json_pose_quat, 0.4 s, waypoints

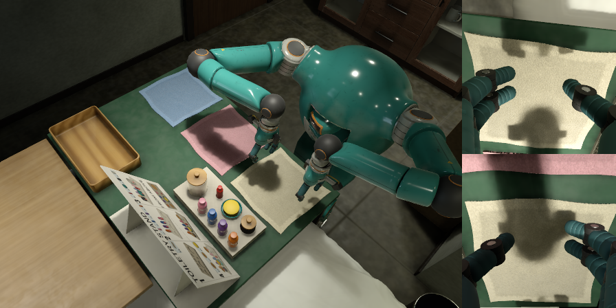R 371 -99 98, 0 0 -100, -100 4 0, 53, tips 0 -35 146, 12 34 147, -12 35 147. L 378 99 98, 0 0 -100, 100 -3 0, 49, tips 0 34 146, 12 -32 147, -12 -32 147. Base. Camera 978 268 1057, -45 -37 -81, -69 72 5
{"right": {"position": [0.371, -0.099, 0.098], "rotation": [0.001, 0.694, -0.720, 0.002], "gripper": 0.053, "thumb": [0.000, -0.035, 0.146], "index": [0.012, 0.034, 0.147], "middle": [-0.012, 0.035, 0.147]}, "left": {"position": [0.378, 0.099, 0.098], "rotation": [0.001, -0.717, -0.697, -0.001], "gripper": 0.049, "thumb": [0.000, 0.034, 0.146], "index": [0.012, -0.032, 0.147], "middle": [-0.012, -0.032, 0.147]}, "base": [0.000, 0.000, 0.000]}

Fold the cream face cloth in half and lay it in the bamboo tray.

{"right": {"position": [0.371, -0.095, 0.020], "rotation": [0.002, 0.682, -0.731, 0.002], "gripper": 0.050, "thumb": [0.000, -0.034, 0.146], "index": [0.012, 0.033, 0.147], "middle": [-0.012, 0.033, 0.147]}, "left": {"position": [0.386, 0.102, 0.022], "rotation": [-0.003, -0.731, -0.682, 0.001], "gripper": 0.050, "index": [0.012, -0.033, 0.147], "middle": [-0.012, -0.033, 0.147]}}
